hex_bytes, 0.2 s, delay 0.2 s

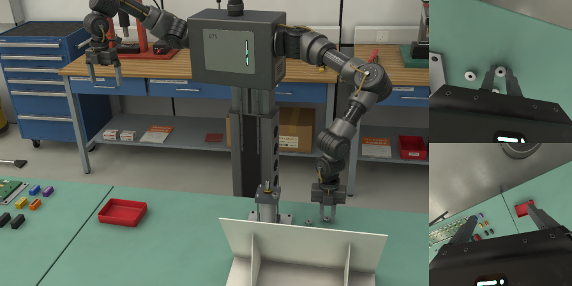R -439 590 1656, 0 100 0, 90 0 -43, 110. L 324 998 1306, 1 100 0, 97 -1 -23, 24. Camera 1018, -3 47 88, 100 6 0

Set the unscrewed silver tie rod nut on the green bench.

8007FF8008008008000007FF7FF800800800800A64
